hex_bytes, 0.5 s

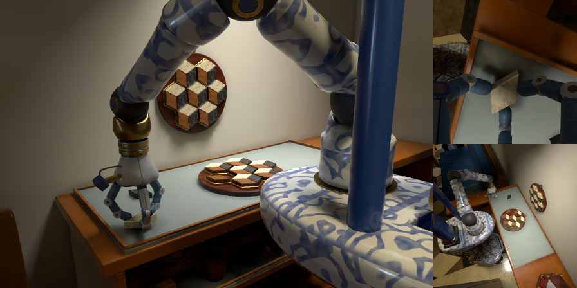R -170 345 692, 0 100 0, -45 0 90, 37, tips 0 -27 133, 22 14 132, -23 14 133. Base. Camera 374, -1 25 97, 100 3 0

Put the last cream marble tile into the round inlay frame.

4E79EF6557FF80D777D8180080080081180280D800800800800800800
